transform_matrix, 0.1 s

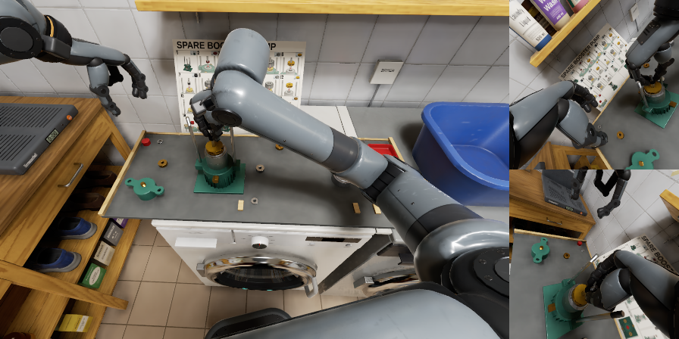R 528 3 195, -2 1 -100, 85 52 -1, 10, tips 16 31 123, 25 59 125, 6 55 124, -14 43 57. L 578 166 275, -1 0 -100, -82 58 1, 52, tips 17 -12 124, 27 -81 125, 6 -81 125, -13 -40 66. Base. Head -12 52. Camera 124 -15 547, 61 -13 -78, -21 -98 0
right matrix: -0.519 0.855 -0.015 0.528 0.855 0.519 0.012 0.003 0.018 -0.007 -1.000 0.195; gripper: 0.010; thumb: 0.016 0.031 0.123; index: 0.025 0.059 0.125; middle: 0.006 0.055 0.124; ring: -0.014 0.043 0.057
left matrix: -0.576 -0.817 -0.012 0.578 -0.817 0.576 -0.004 0.166 0.010 0.007 -1.000 0.275; gripper: 0.052; thumb: 0.017 -0.012 0.124; index: 0.027 -0.081 0.125; middle: 0.006 -0.081 0.125; ring: -0.013 -0.040 0.066
base: 0.000 0.000 0.000
head: -0.210 0.900

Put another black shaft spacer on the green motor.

right matrix: -0.519 0.855 0.005 0.528 0.855 0.519 -0.019 0.003 -0.019 -0.006 -1.000 0.180; gripper: 0.000; thumb: 0.018 0.041 0.121; index: 0.024 0.051 0.122; middle: 0.006 0.051 0.122
left matrix: -0.576 -0.817 -0.012 0.578 -0.817 0.577 -0.004 0.166 0.010 0.007 -1.000 0.275; gripper: 0.053; index: 0.027 -0.080 0.125
